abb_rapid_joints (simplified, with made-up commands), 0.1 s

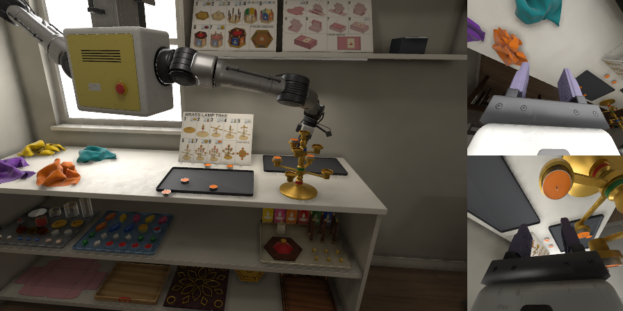R joints 53 74 -73 67 102 -74 -108, 447 -613 184, -3 24 -97, -99 -10 0, 52. L joints 7 126 -30 134 106 -52 -117, 290 460 382, 0 0 -100, 60 -80 0, 52. Torso joints 581. Base. Camera -802 -692 570, 89 30 -35, 32 -95 1
T_ROB_R: MoveAbsJ [53.3,73.5,-72.6,67.4,102.0,-73.5,-107.8], v10, fine, tool0;
T_ROB_R: g_MoveTo 52.0;
T_ROB_L: MoveAbsJ [7.5,125.9,-30.3,133.6,105.9,-52.0,-116.8], v10, fine, tool0;
T_ROB_L: g_MoveTo 52.4;
Set_torso [580.7];
Set_base [0.0,0.0,0.0];

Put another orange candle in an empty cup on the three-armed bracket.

T_ROB_R: MoveAbsJ [55.1,73.9,-73.2,78.3,98.5,-75.1,-105.9], v500, fine, tool0;
T_ROB_L: MoveAbsJ [7.5,126.0,-30.4,133.6,105.9,-52.0,-116.9], v10, fine, tool0;
Set_base [0.0,0.1,0.0];
